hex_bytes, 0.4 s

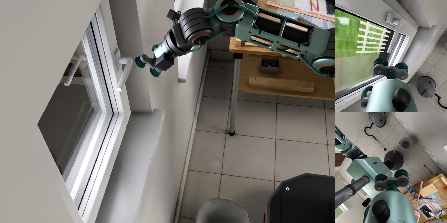R 359 635 1111, 2 96 -29, -75 20 63, 40. L -100 723 797, -68 72 11, 73 69 -4, 40. Camera 2247, -5 75 66, 100 6 0

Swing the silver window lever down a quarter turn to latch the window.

8008008008008008000008127D48B48537EA91D000
